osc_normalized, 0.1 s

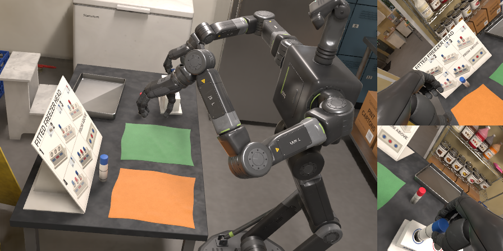R 417 -434 184, 1 0 -100, 100 -9 1, 19, tips 15 31 124, 21 66 126, 4 66 125, -12 61 122, -28 63 109. L 546 150 347, 0 0 -100, -97 24 0, 43, tips 15 -18 124, 21 -76 125, 4 -76 125, -12 -77 122, -27 -79 109. Base. Camera 676 1233 1033, -18 -82 -55, -98 12 14

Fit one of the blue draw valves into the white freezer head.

[-0.019, 0.004, -0.024, -0.001, -0.042, 0.000, 0.91, 0.000, 0.000, 0.000, 0.000, 0.000, 0.000, 0.000, 0.000, 0.000, 0.000, 0.000, 0.000, 0.000, 0.000, 0.000, 0.002, 0.000, -0.001, 0.000, 0.000, 0.000, 0.09, 0.000, 0.000, 0.000, 0.000, 0.000, 0.000, 0.000, 0.000, 0.000, 0.000, 0.000, 0.000, 0.000, 0.000, 0.000, 0.000, 0.000, 0.000]
